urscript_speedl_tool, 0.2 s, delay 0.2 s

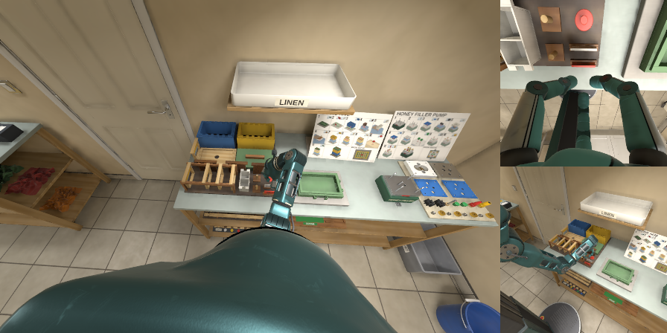R 110 727 418, 0 100 0, 84 0 -54, 23, tips 0 -20 153, 17 10 152, -17 10 152. Base. Head 16 55. Camera 1723, 0 82 57, 100 0 0

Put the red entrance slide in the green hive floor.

speedl(in_tool([0.001, 0.000, 0.057, 0.00, 0.00, 0.00]), a=5)
rq_move(215)
set_thumb([0.000, 0.000, 0.000])
set_index([0.000, 0.000, 0.000])
set_middle([0.000, 0.000, 0.000])
set_base([0.000, 0.000, 0.00])
set_head([0.00, 0.00])
